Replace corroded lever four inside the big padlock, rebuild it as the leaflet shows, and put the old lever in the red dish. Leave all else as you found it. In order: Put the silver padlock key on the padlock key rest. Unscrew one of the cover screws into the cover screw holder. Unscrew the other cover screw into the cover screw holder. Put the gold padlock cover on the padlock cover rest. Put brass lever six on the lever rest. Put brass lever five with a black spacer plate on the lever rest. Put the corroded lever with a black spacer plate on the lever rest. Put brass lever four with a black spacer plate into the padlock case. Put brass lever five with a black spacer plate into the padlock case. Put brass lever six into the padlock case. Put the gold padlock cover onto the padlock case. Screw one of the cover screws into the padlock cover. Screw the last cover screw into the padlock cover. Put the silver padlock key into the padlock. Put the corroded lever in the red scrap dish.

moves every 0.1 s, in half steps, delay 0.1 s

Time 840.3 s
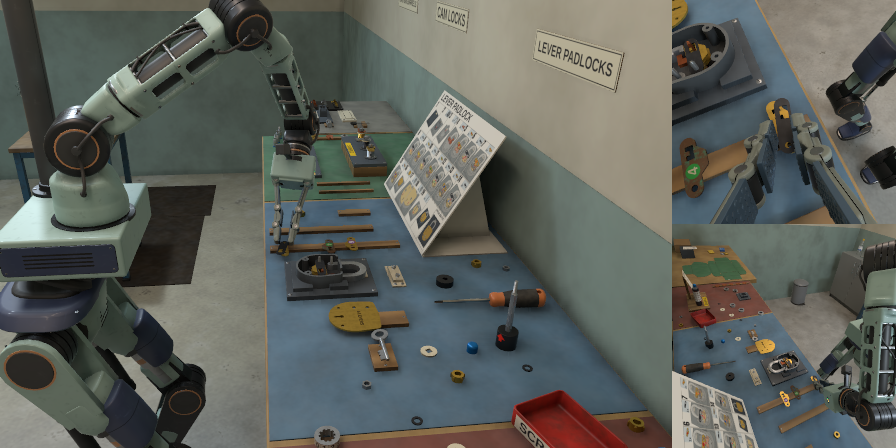C525 R472637531491570429400493506016e456525523

R521492502e506508494
R525496503
R523500503
hold
R501500501500498500500
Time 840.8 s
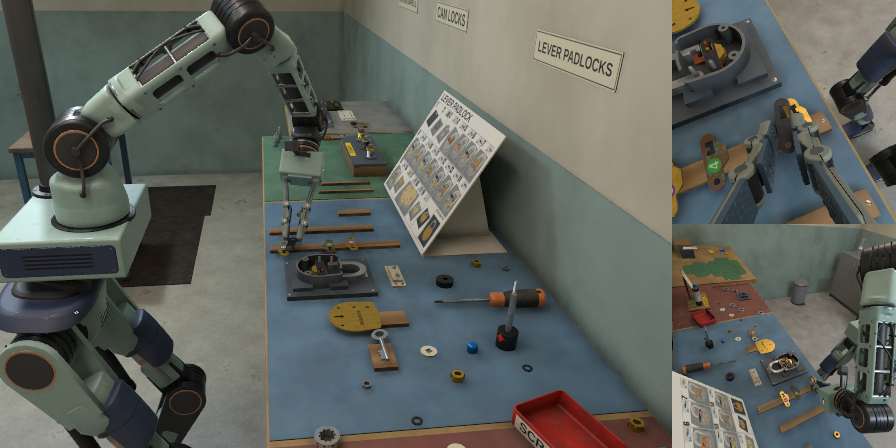C525 R478636532490570429400492506016e458527522

hold
R500500500
R493500498500492500500
R480500497500478500500
R472500497500468500500
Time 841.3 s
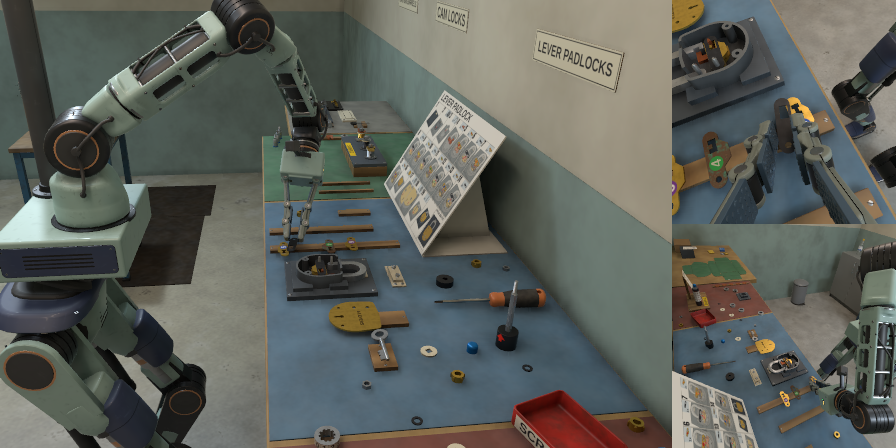C525 R477636531494570429400492500016e456524523

R473502498500468500500
R482506498500478500500
R492508500500490500500
R497508500
R500506500
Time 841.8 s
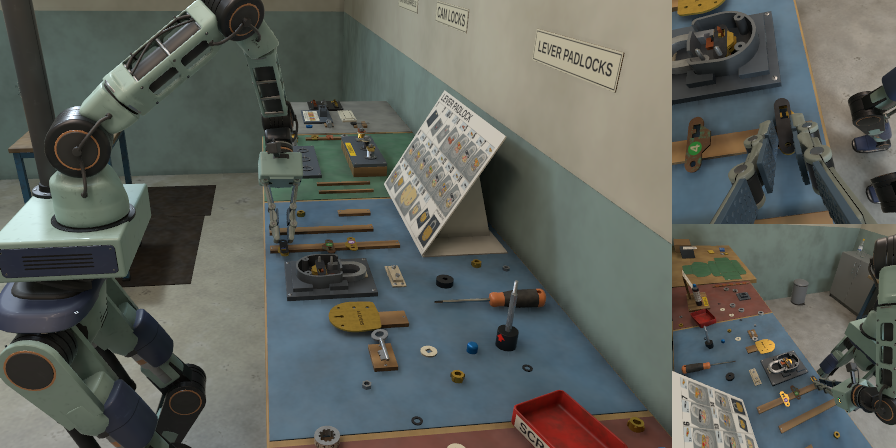C525 R472637531509570429402493480016e453521524

hold
hold
R500500500500500500510
R500500500500500500505
hold
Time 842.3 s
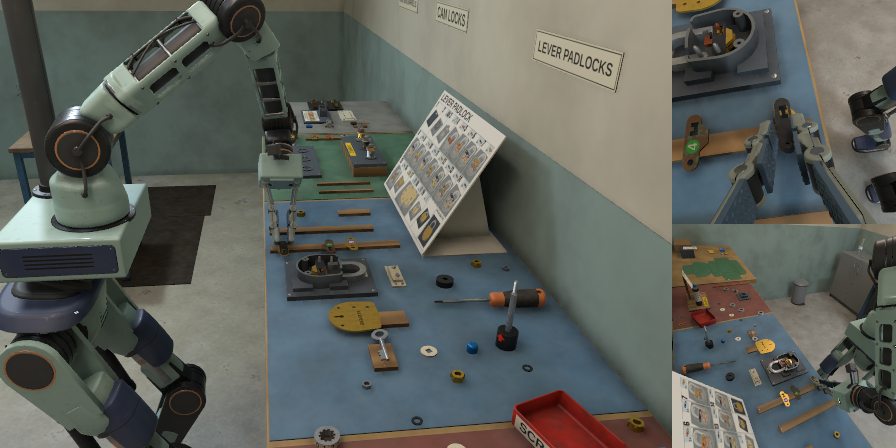C525 R472638531509570429402492480022e453522524

hold
R500498500
R500492500
R500488500
R500492500
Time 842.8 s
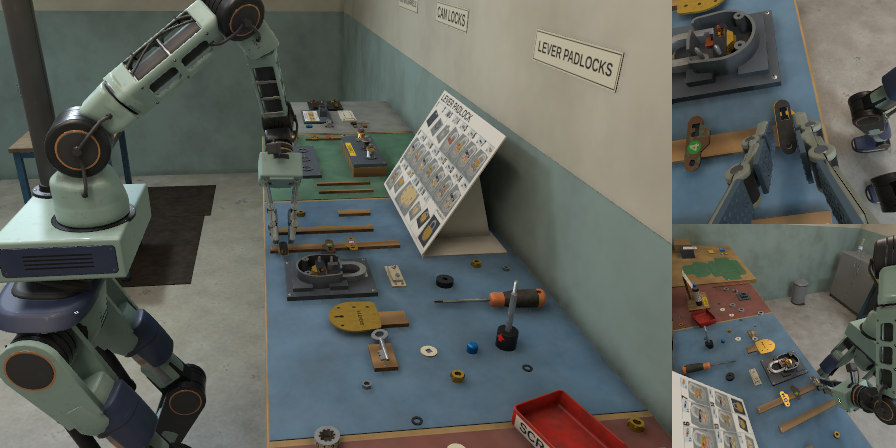C525 R472636531509570429402492480022e452520524

hold
hold
R500500486500504494510
R498500475503508489500
R499504479502508490500
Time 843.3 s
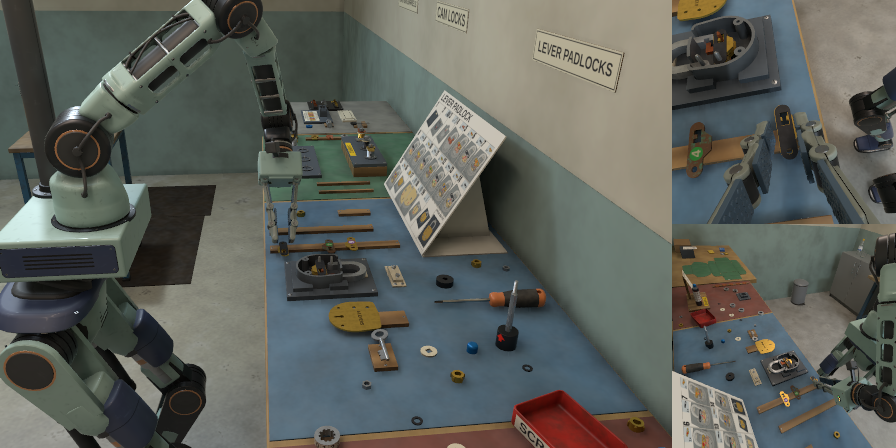C525 R471636528510571430401498484032e451519522

R499508490
R500512497
R499510499501500499500
R500506500
R500502500500500500500
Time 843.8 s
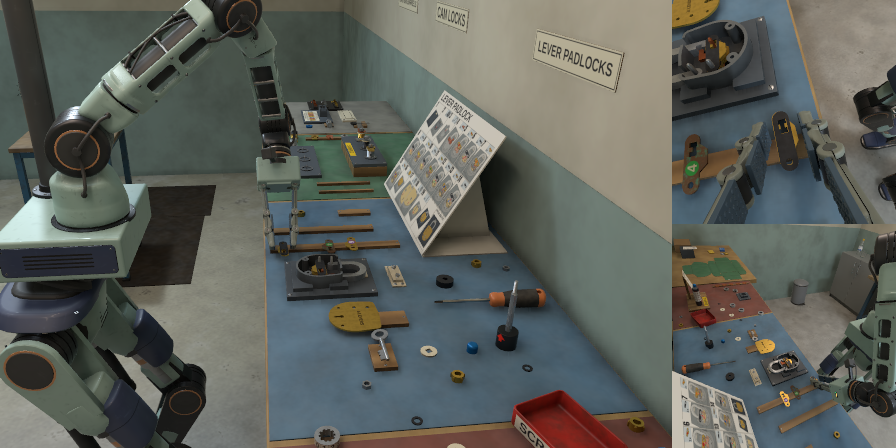C525 R471638527510571430401499485032e452519523

hold
hold
R500502500500500500490
R500502500500500500490
R500502500500500500490
R500502500501500501493
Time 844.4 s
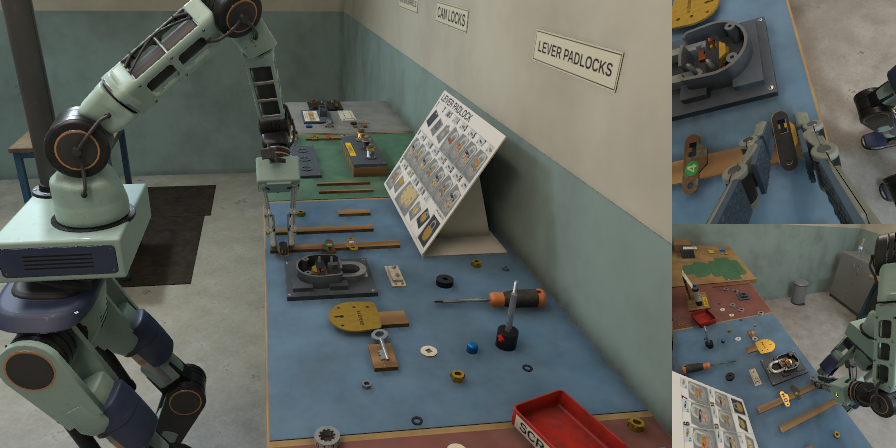C525 R471638527510570430401499485022e452520523

hold
R500502500500500500500
R500494500
R500480500e495488489
R504462496e489478480
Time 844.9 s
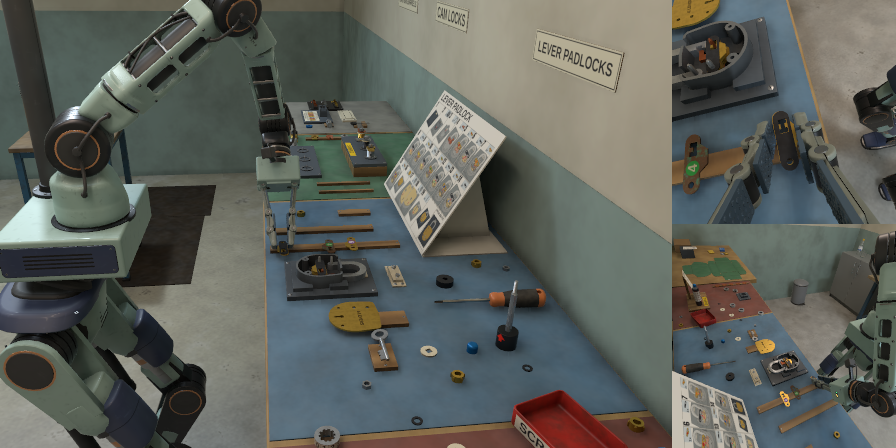C525 R471636527510570430401499485022e451518522

R510450487
R522454471
R536474451
R549490433500498500500
R555498427
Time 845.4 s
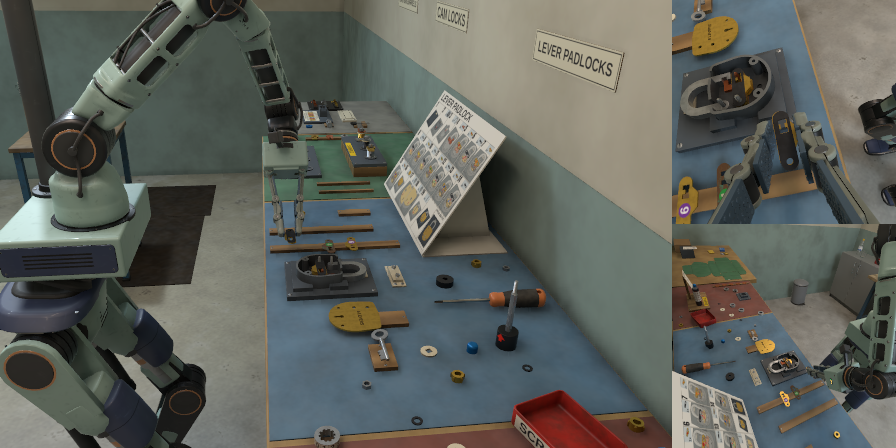C525 R479627517510571430401499485022e447511513

R553500426499498499500
R552500430
R543504441e508504468
R532508458
R519510476
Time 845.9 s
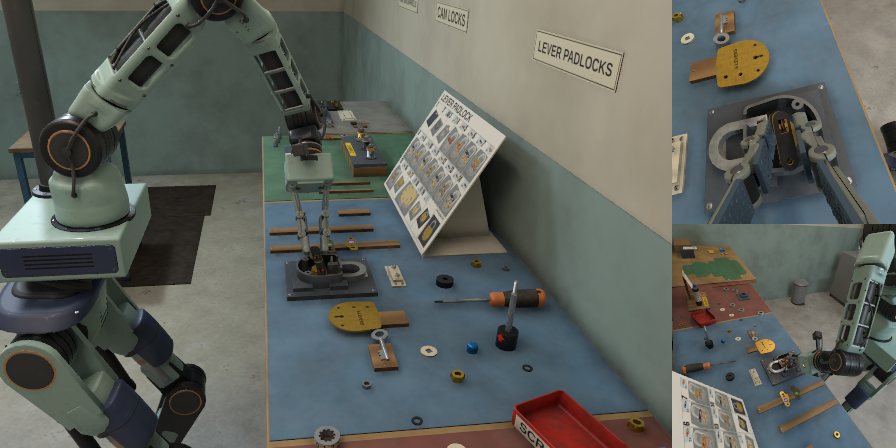C525 R491628499511571430401499484022e449511504

hold
hold
hold
R501502501
R501504501
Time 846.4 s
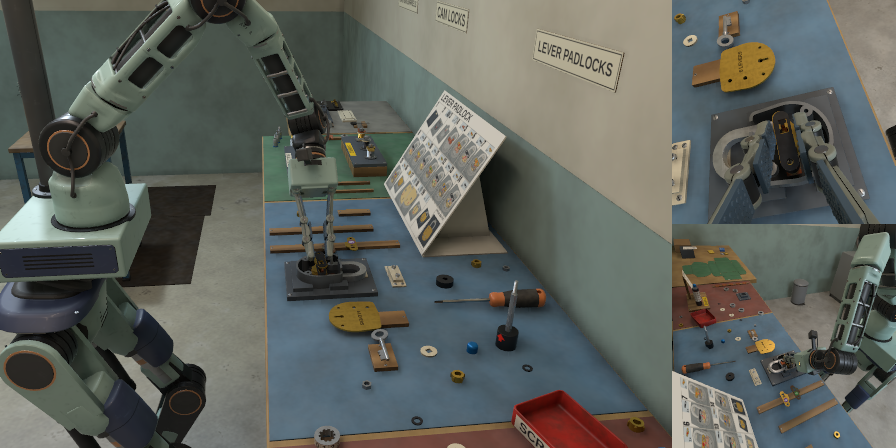C525 R492629498511570430401499484022e449512504

R500508500500498500500
R500510500
R500510500500500500500
R500510500
R500510500500502500500
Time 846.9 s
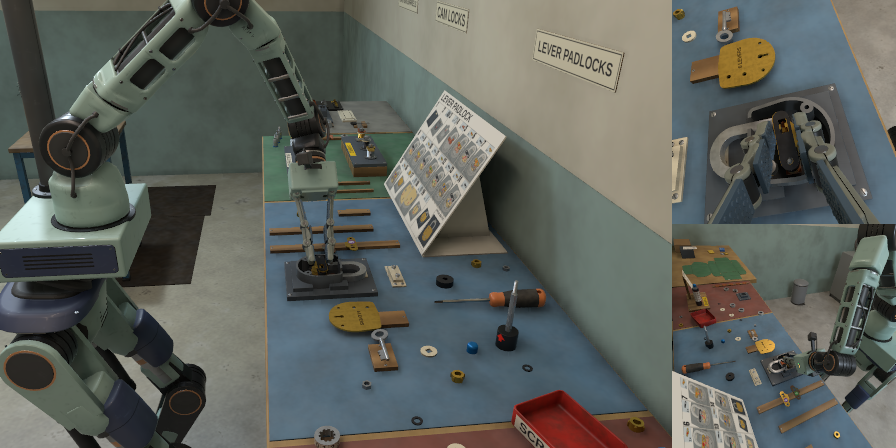C525 R492632498511570430401499483022e450513504

R500508500
hold
hold
hold
R499500501500500500510
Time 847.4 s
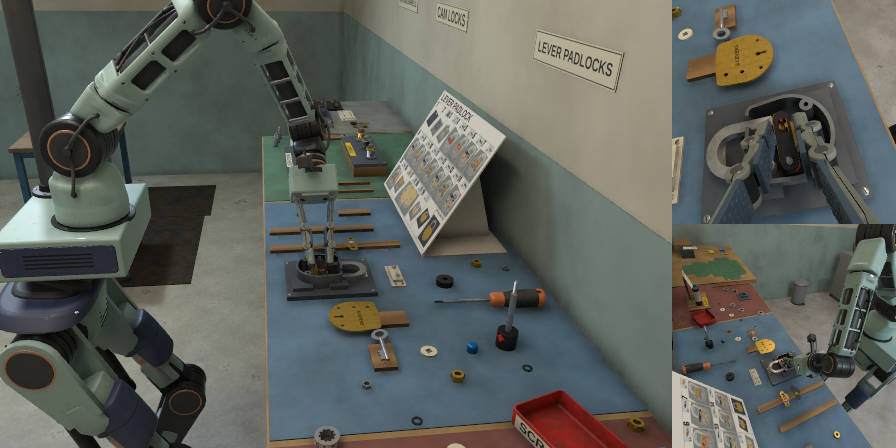C525 R492633498511570430401499484022e451514504

hold
R500500500
hold
hold
hold
R500486500
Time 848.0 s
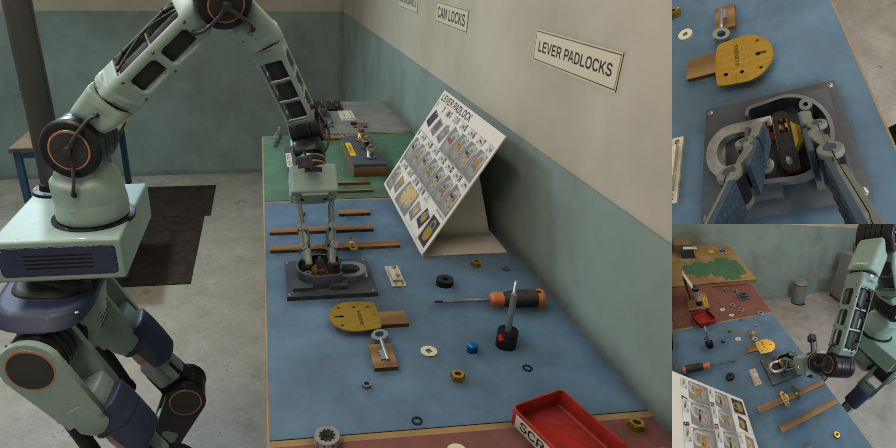C525 R492633498511570430401499484032e451514504

R500472503
R503466511
R511470526
R523482550500502500500
R532494570
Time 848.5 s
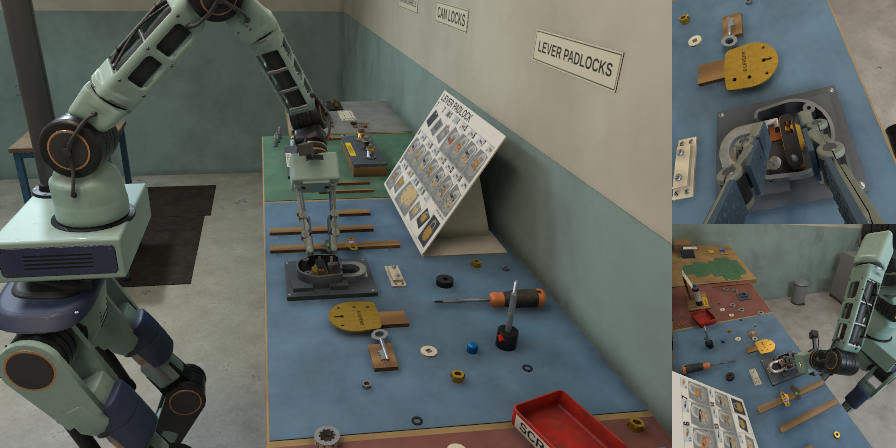C525 R494626503511571430401499484032e449512506

R534500581
R536500585500502500500e532546541
R537500584
R537504581500502500500
R529518567
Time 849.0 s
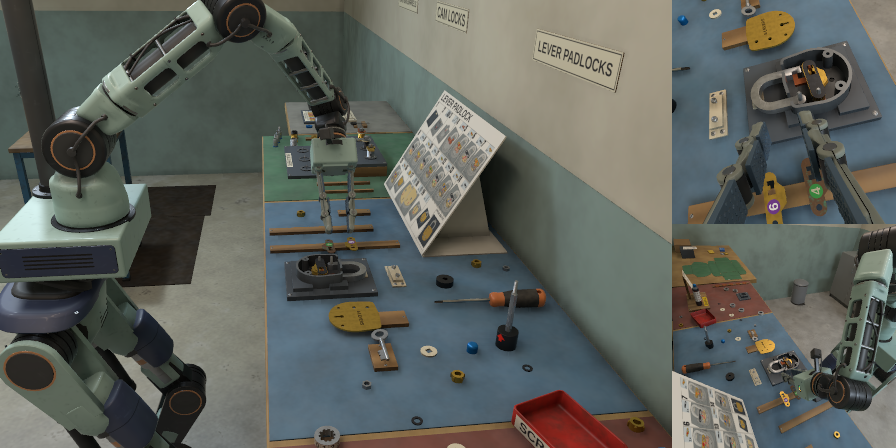C525 R504625525509571430401499486032e457525519

R521532547
R514538526
R506536509
R501522501
hold
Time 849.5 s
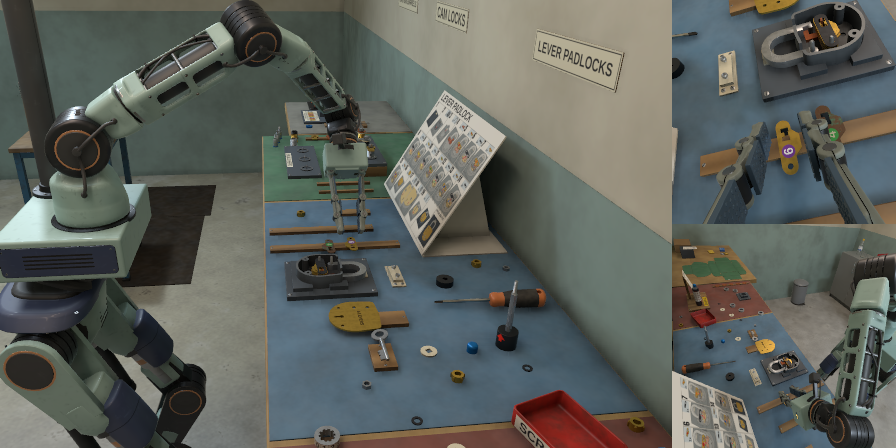C525 R508634534509570429401499487032e461533525

hold
hold
R499514499
R500524500500502500500
R500522500
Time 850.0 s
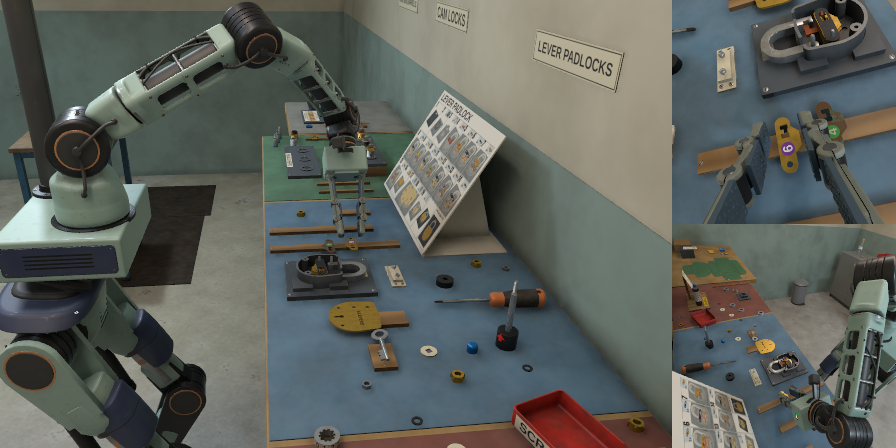C525 R508636534509570429401499487032e461535525

R500514500
hold
hold
R500502500500500500489
hold
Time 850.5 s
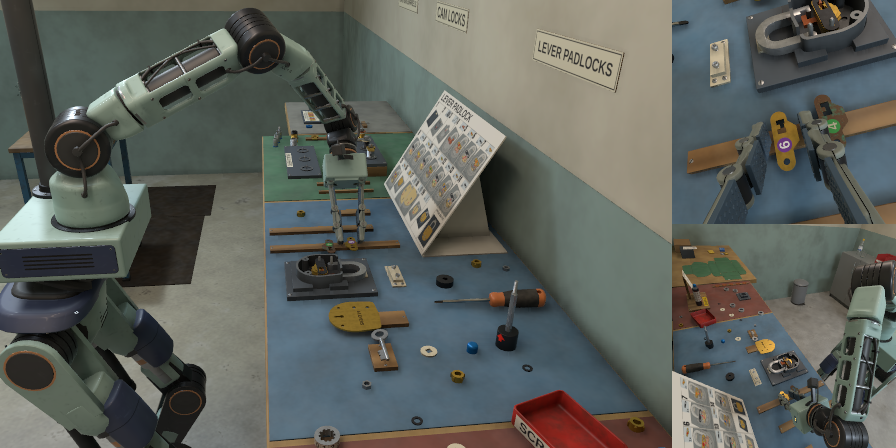C525 R508638534509570429401499487032e462536526

hold
hold
R500498500
R500484500
R500468497
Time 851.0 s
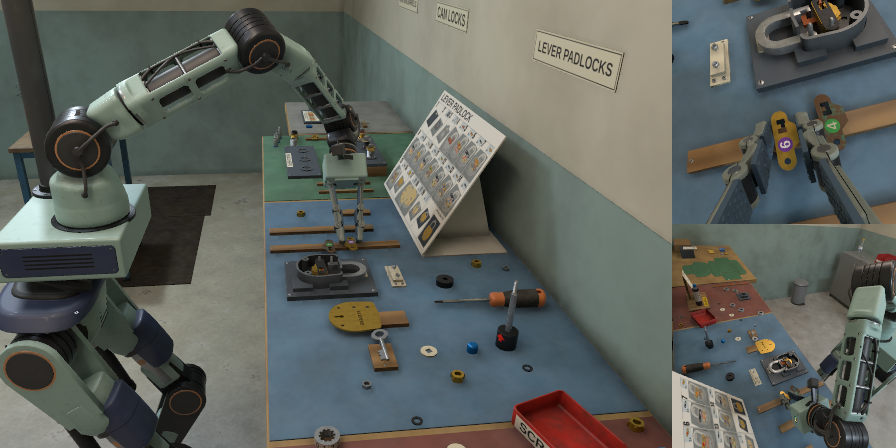C525 R508637534509570429401499487025e461535526

R495454486e489466477
R488448473e485456467
R478464449500498500500
R467486426
R460496413500498500500
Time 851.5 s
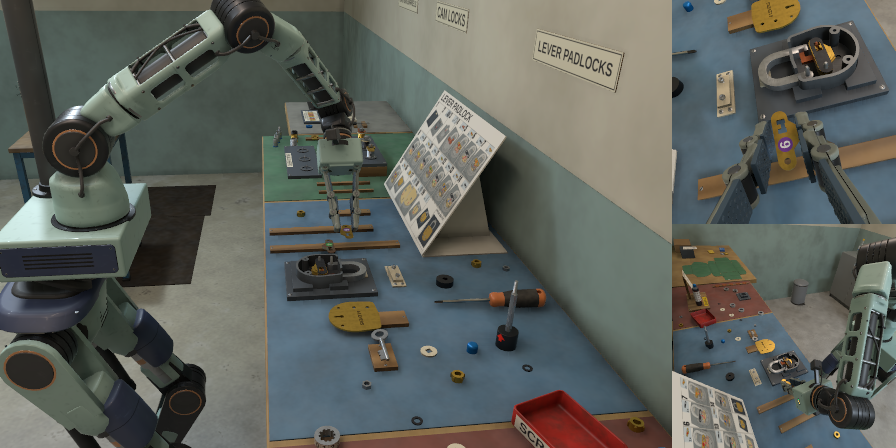C525 R503628523510570430401500486025e456523517

R459498409499498501500
R460500410499498501500
R463502416e474466453
R471506436
R481512460
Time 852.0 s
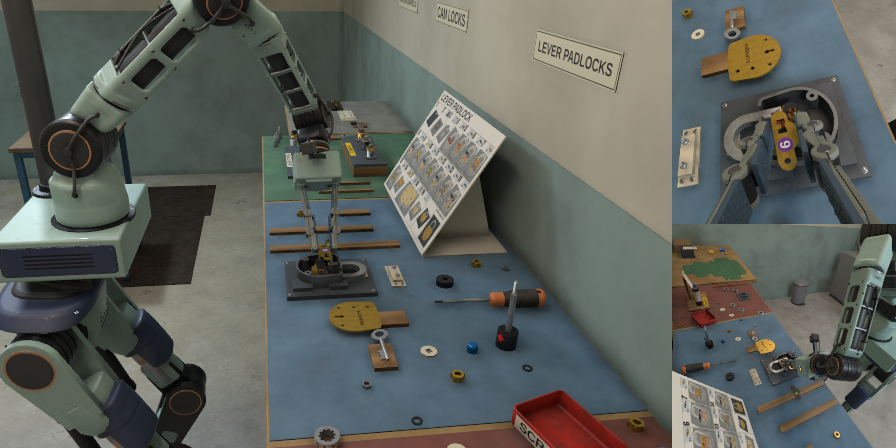C525 R493628501511571430401500484025e449512504

R492510483499500501500
R499502496
hold
hold
R503502500
R503504500
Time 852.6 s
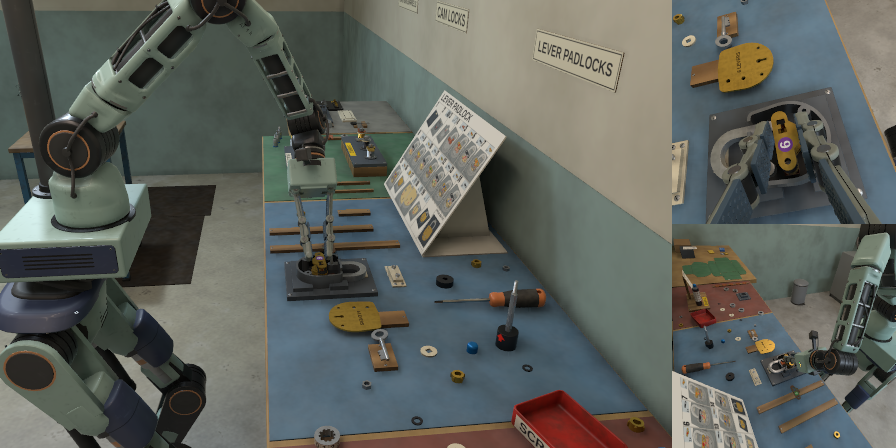C525 R492629498511570430401499484025e449512504

R503508500
R500510500
R500510500
R499510501
hold
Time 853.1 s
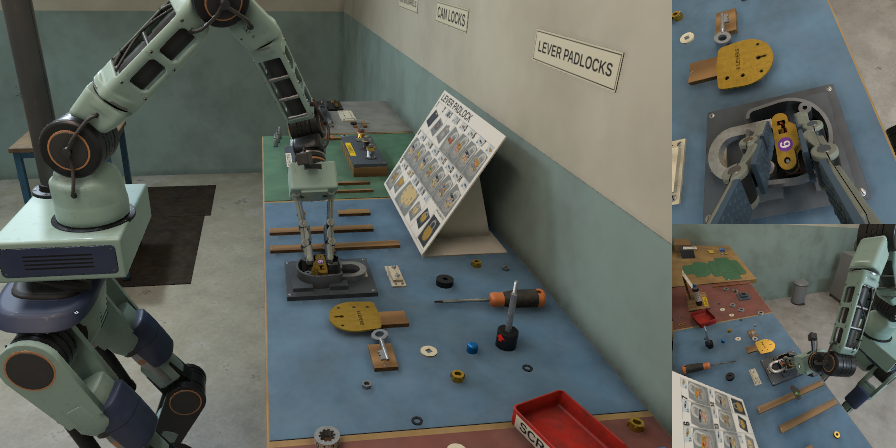C525 R492631499511570430401499484025e450513504

R500504500
hold
hold
R500500500500502500510
R500500500500502500507
hold
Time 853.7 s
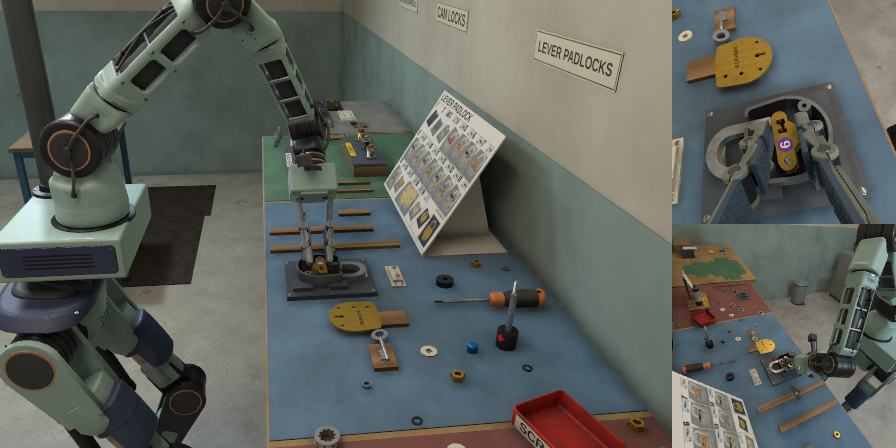C525 R492632499510570429401499485033e451514504

hold
R500492500
R500476500
R500474500
hold
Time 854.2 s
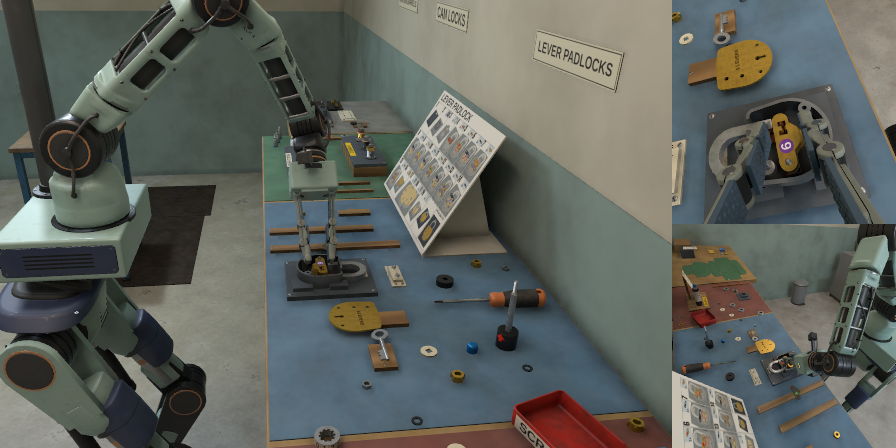C525 R492629499510570429401499485032e449512504

hold
R500500500
hold
R503494494503504497540
R507484485509514494540
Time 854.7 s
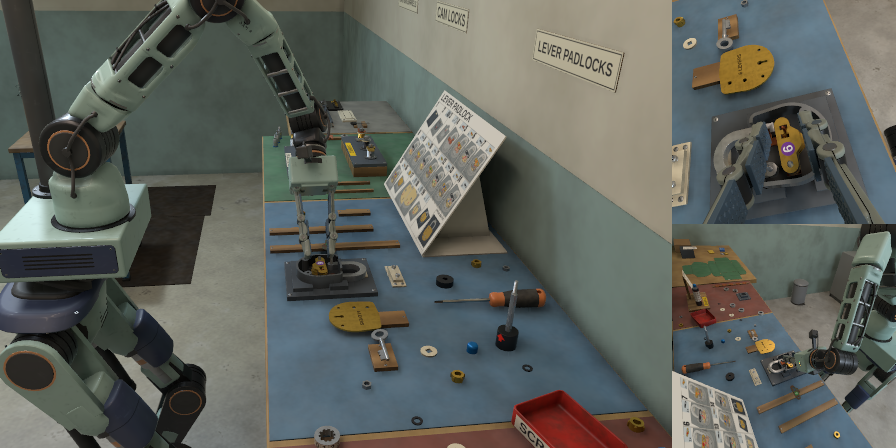C525 R492628499510570430401499485032e448511503

R512482469514530489540
R518490458523550483540
R523498449530564479540
R526502444533568476533e491494436
R526502444531568475500e488496433
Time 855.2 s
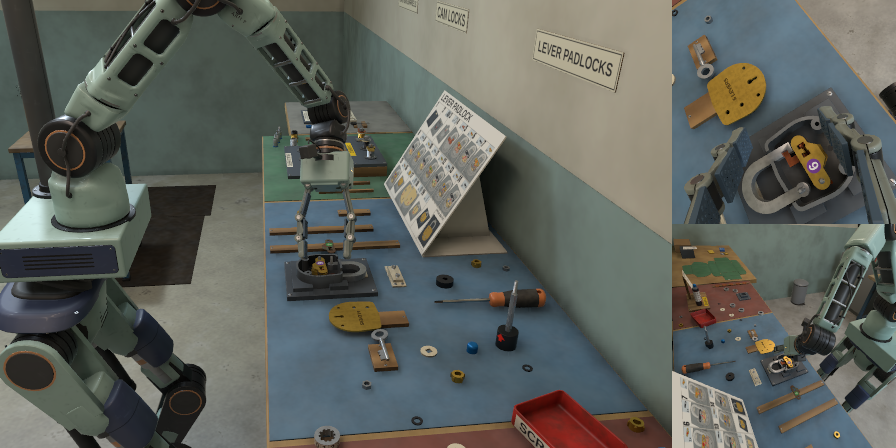C525 R497625487493585447407514535092e444508491

R528500445531566478500
R528500445531566478500
R528500445531566475500
R526502444531566475500
R526502447530566476500
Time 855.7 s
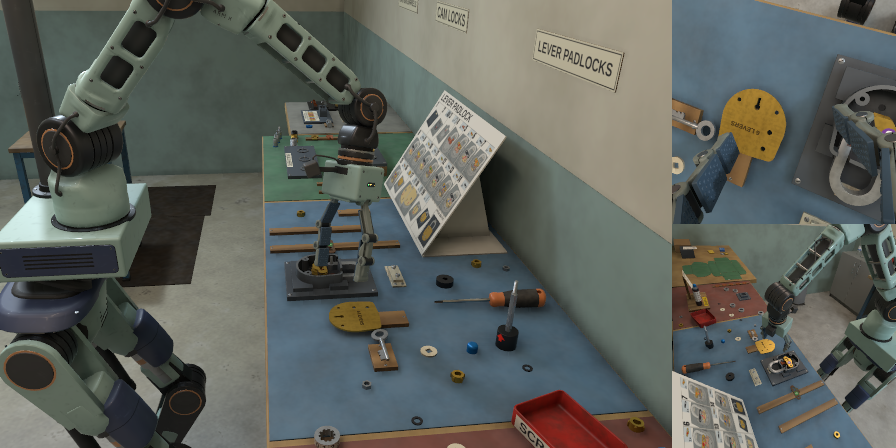C525 R504626473489597478446513583097e439507474

R525512454527560479500
R520528464521544485500
R512542478513526490500
R506548489
R501536499
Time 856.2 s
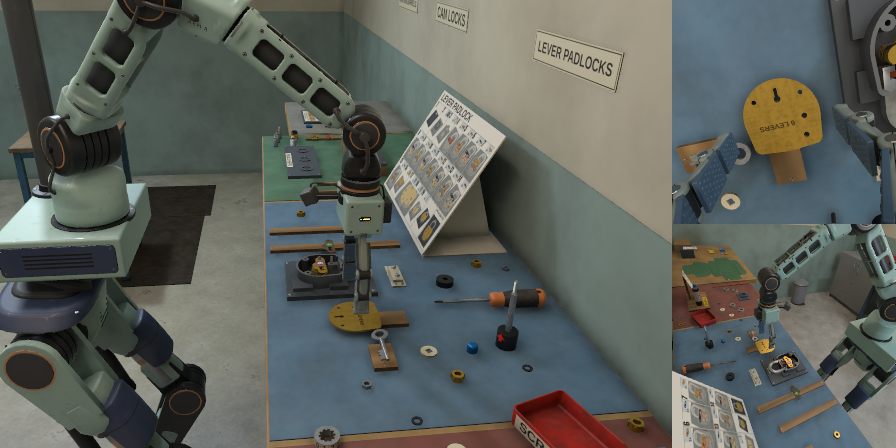C525 R509633463499600500486500599097e439511464

hold
R499502501500500500500
hold
hold
R500512500
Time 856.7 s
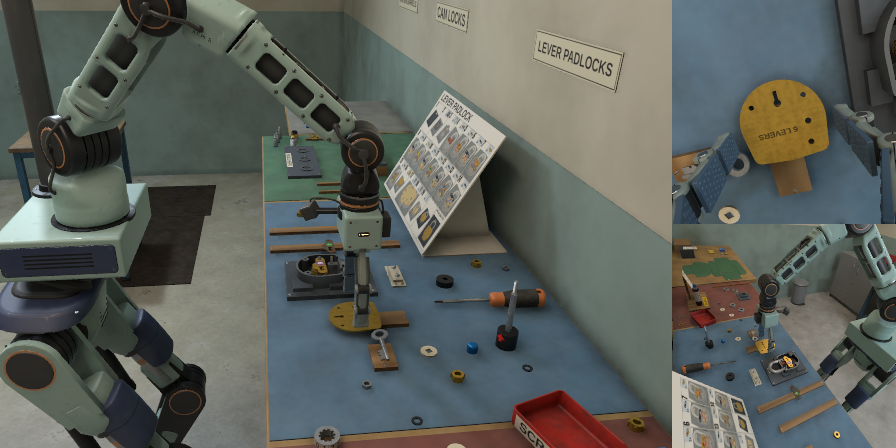C525 R509636463499600500486500599097e440512464

R499522499
R500522500
R500516500
hold
hold
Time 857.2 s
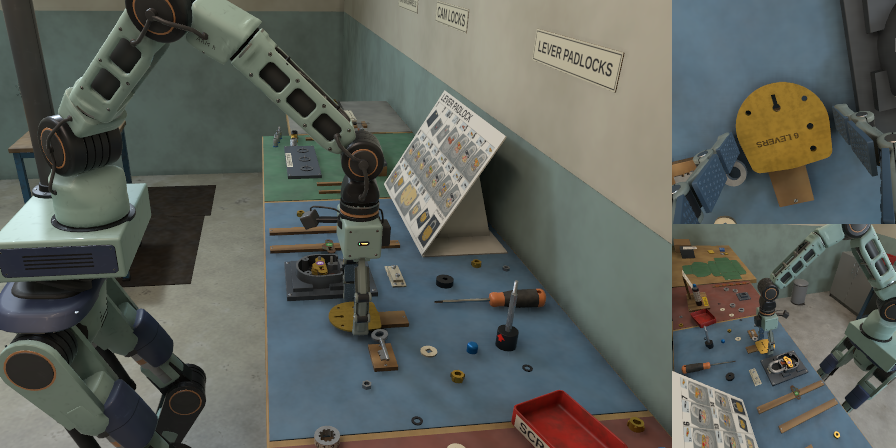C525 R509641463499600500486500599097e442514464

hold
R500500500500500500487
hold
hold
hold
hold
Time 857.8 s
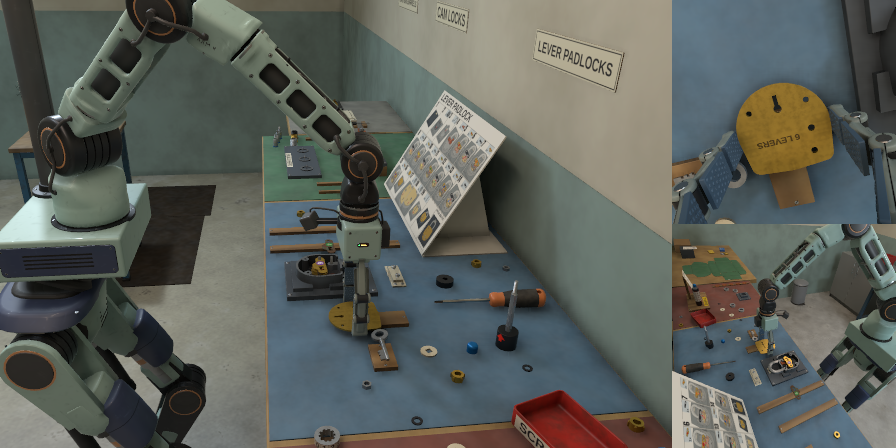C525 R509641463499600500486500599089e442514464

hold
R500498500501500499494
R500494500
R500478500e489492497
R500456500e482482501
R496444507e474474511
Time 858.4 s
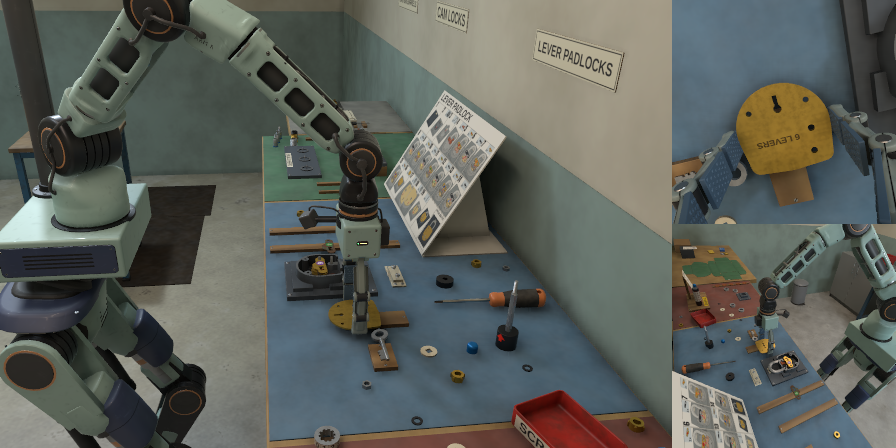C525 R509637463499600501486499599089e439512463

R488442522e471468519
R477454545499500501500e471466528
R465476570
R456494587
R456500593501498501500
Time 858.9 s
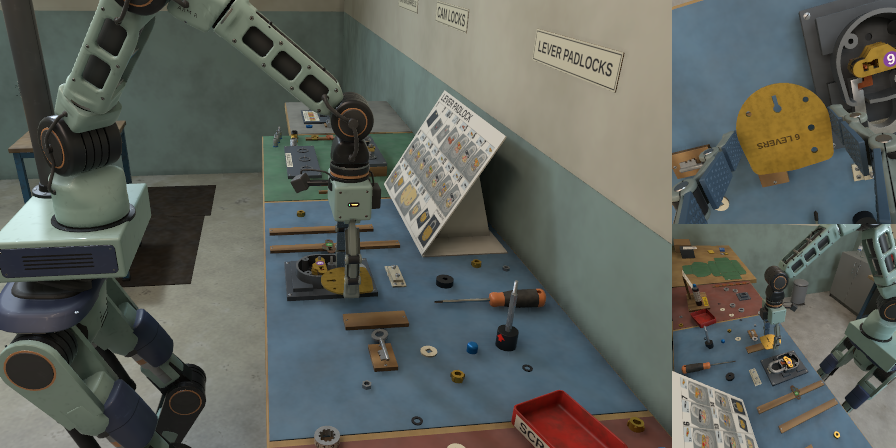C525 R503626475499600500486500599089e432503472

R458500586
R462502576501498501500
R472510558
R484524535
R493526515
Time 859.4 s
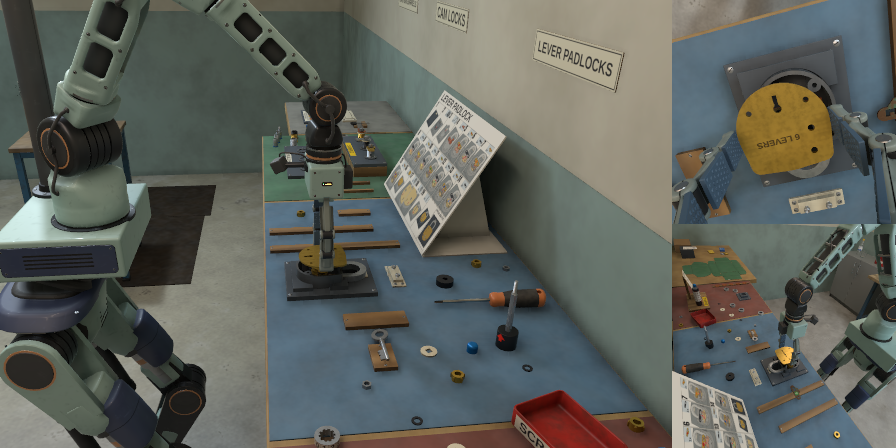C525 R493629496499600500485500599089e430500480

hold
hold
R500498500
hold
R500500500
R500504500
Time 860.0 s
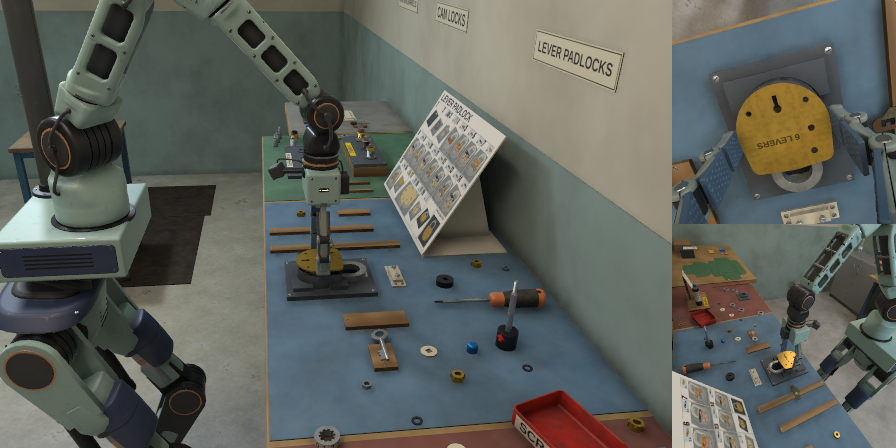C525 R493631496499600500485499599089e431500480

R500506500
R500506500
R500506500499500499500
R500506500
R500504500
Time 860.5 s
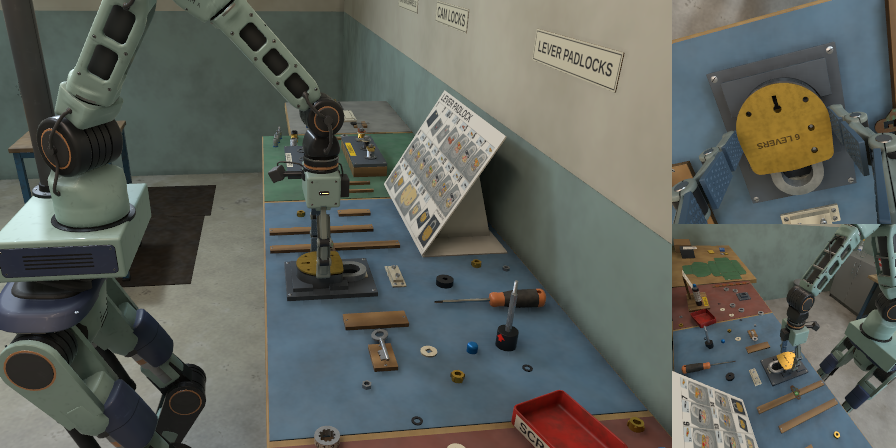C525 R493633496499600500485500599089e432501480

hold
hold
R500502500500500500510
R500502500500500500508
hold
hold
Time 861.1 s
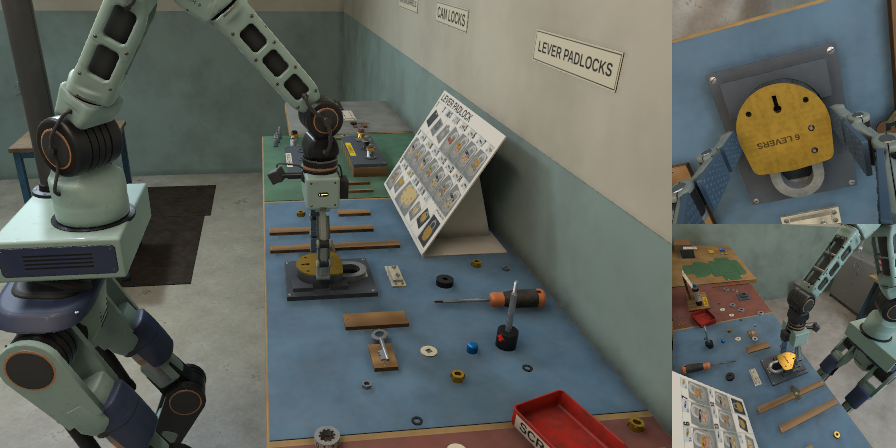C525 R493633496499600500485500599097e433501480

R500494500
R500482500
R500480500
hold
R500498500
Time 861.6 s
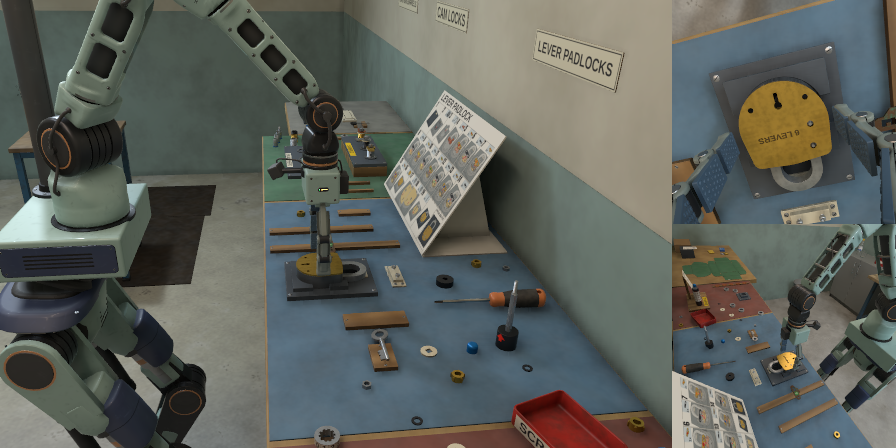C525 R492630496499600500485500599097e431500481

R500500500
hold
R504500501500488500460
R514500503501466501460
R523500506501440501460e517518472
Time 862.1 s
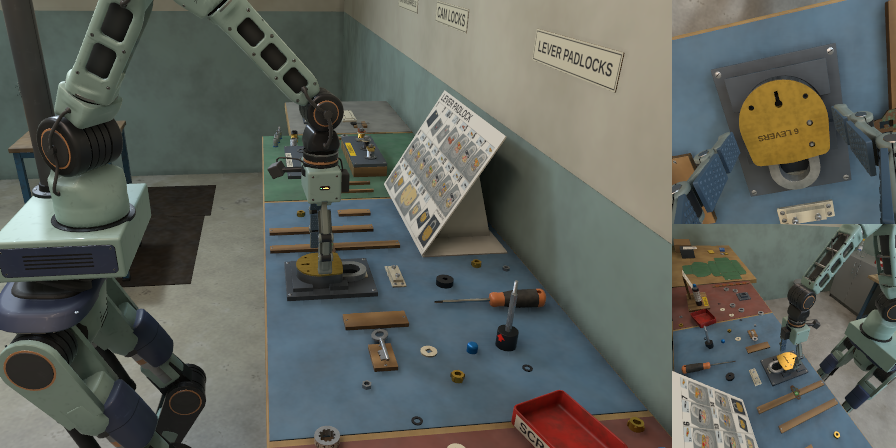C525 R494630497499600500473500596087e432501480

R532502508500416500460e523524466
R537500509500402500460e526528466
R539500509500398500460e527530465
R539500509501398499500e527534465
R538500510501398499500e527536468
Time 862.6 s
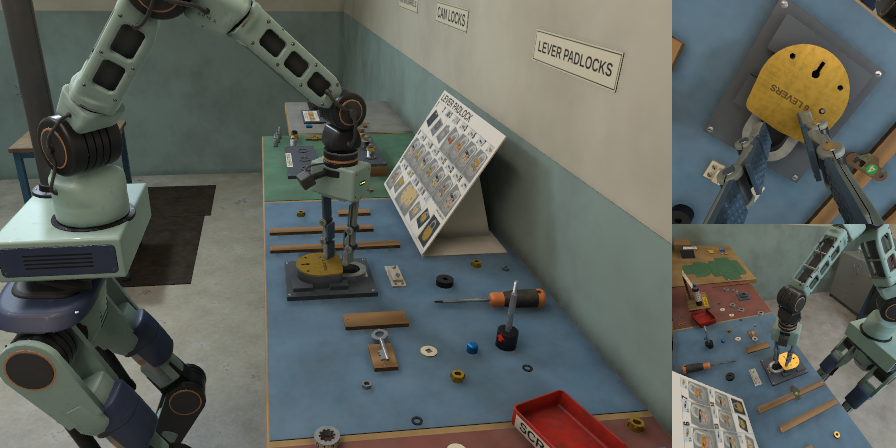C525 R505630499499600500404499529020e439509470

R538500510500398500500e527538471
R541500511500396500500e529540472
R539500509501398499500e527540474
R539500509501398499500e526542475
R538500510500396497500e527544479
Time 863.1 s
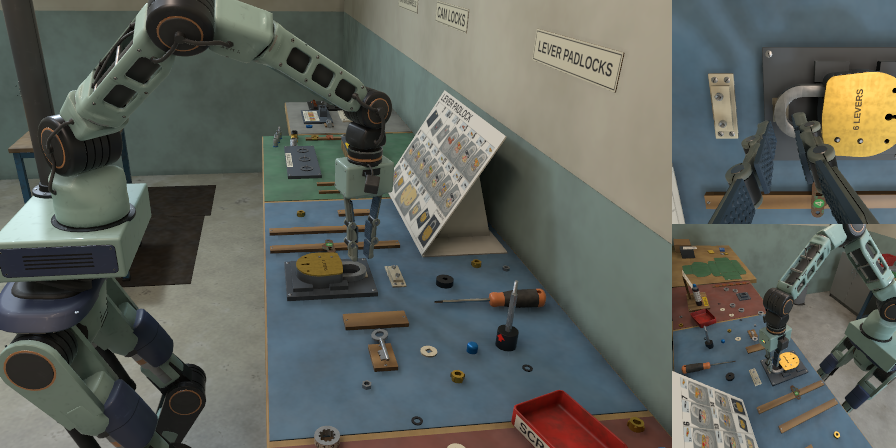C525 R515630502499600500417499444020e447521462

R538500510499396499500e529544483
R538498510500398500500e528546486
R538500510501398499500
R538502510501396499500
R537504509499398499500
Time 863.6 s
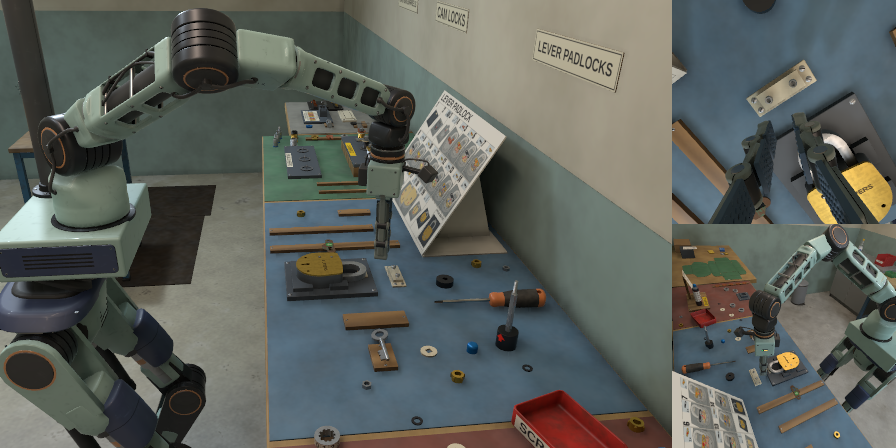C525 R525630505499600500501500400020e455533459

R528512506499420499500
R517524506501456499500
R507524502501484499500
R503512500
hold
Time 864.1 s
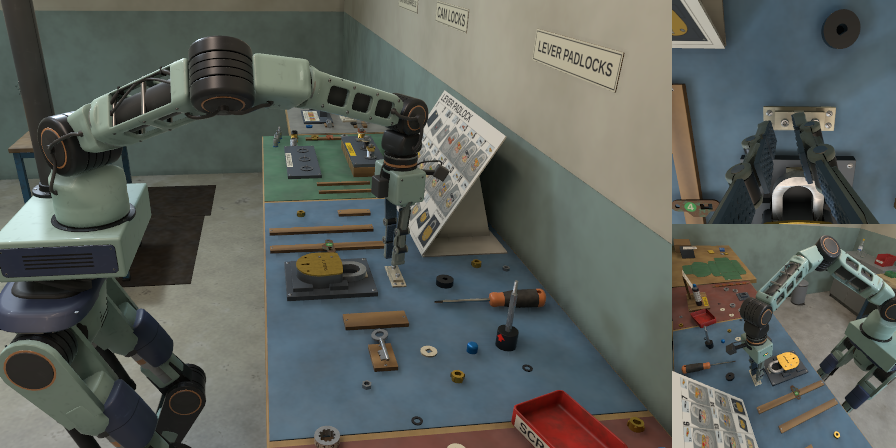C525 R530635506499600500540501408020e459539460

hold
hold
R501510499
R501520499499500501500e506516497
R501520499
R500512500
